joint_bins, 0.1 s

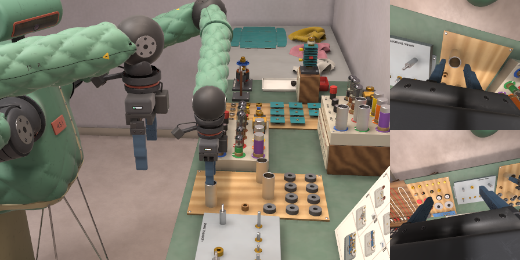R joints 15 118 5 116 124 -96 25, 508 -539 347, 0 0 -100, 0 100 0, 110. L joints 111 9 -103 105 -72 76 -91, 609 -201 93, 0 1 -100, 5 100 1, 44. Torso joints 488. Base. Camera 676 -1408 793, -8 90 -42, 100 7 -3

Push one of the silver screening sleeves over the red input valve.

128 128 128 128 128 128 128 255 125 127 126 128 125 126 129 102 128 128 128 128
